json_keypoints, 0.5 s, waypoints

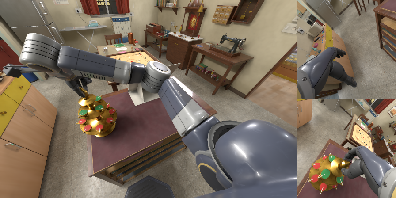R 546 95 1144, 1 0 -100, 100 -10 1, 24, tips 14 27 124, 24 66 125, 6 66 125, -10 41 57, -22 41 52. L 430 556 983, 0 0 -100, -100 -9 0, 96, tips 15 12 123, 21 -106 124, 4 -106 125, -13 -107 122, -28 -104 102. Base. Head -25 45. Camera 107 -32 1444, 64 -30 -71, -42 -91 0
{"right": {"points": [544.6, 94.8, 1264.1, 523.6, 97.6, 1144.0, 567.5, 93.2, 1144.3], "thumb": [14.0, 27.0, 124.0], "index": [24.1, 66.0, 125.2], "middle": [6.0, 66.2, 125.0], "ring": [-9.8, 41.4, 56.6], "little": [-21.6, 40.8, 51.5]}, "left": {"points": [429.5, 556.6, 1103.3, 371.9, 551.3, 983.2, 487.5, 561.4, 983.4], "thumb": [15.1, 12.0, 123.1], "index": [21.1, -105.7, 124.2], "middle": [4.0, -106.2, 125.3], "ring": [-12.5, -106.9, 121.5], "little": [-28.1, -104.4, 102.2]}, "base": [0.0, 0.0, 0.000], "head": [-0.435, 0.784]}

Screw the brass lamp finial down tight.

{"right": {"points": [544.3, 95.9, 1263.8, 523.7, 94.1, 1143.7, 565.6, 98.8, 1143.9], "thumb": [13.5, 25.8, 124.3], "index": [24.1, 67.1, 125.3], "middle": [6.1, 67.1, 125.6], "ring": [-9.7, 41.8, 55.9], "little": [-21.9, 41.6, 51.8]}, "left": {"points": [429.3, 557.0, 1102.9, 371.7, 551.9, 982.9, 487.3, 561.9, 983.0]}, "base": [0.0, 0.1, 0.000]}
